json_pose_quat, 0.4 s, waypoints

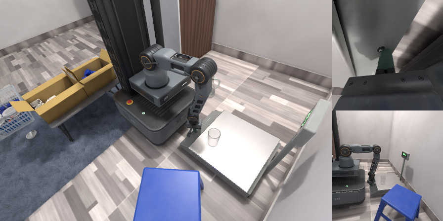R 339 54 75, 0 13 -99, -87 -49 -6, 0. Camera 742 -488 1044, -53 41 -74, 70 70 -11
{"arm": {"position": [0.339, 0.054, 0.075], "rotation": [0.058, -0.863, 0.500, 0.034], "gripper": 0.000}}

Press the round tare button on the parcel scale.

{"arm": {"position": [0.338, 0.054, 0.079], "rotation": [0.058, -0.864, 0.499, 0.034]}}
